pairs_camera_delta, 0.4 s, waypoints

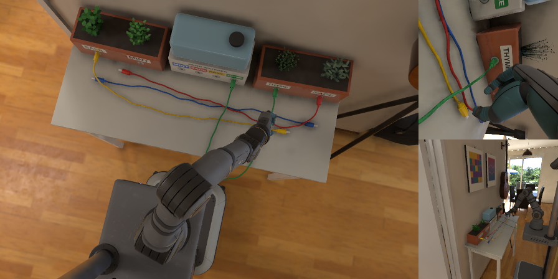R 205 -44 1089, 53 20 83, 16 -98 14, 16, tips 13 20 104, 13 60 105, 6 37 62. Base. Camera 1138, 2 -14 -99

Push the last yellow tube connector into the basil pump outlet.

position x=+6 y=+12 z=+32 grip=+1 thumb thumb_x=-1 thumb_y=+1 thumb_z=-1 index index_x=+0 index_y=+0 index_z=+0 middle middle_x=+0 middle_y=+0 middle_z=-1 | base forward=+0 left=+0 turn_left=+0.0
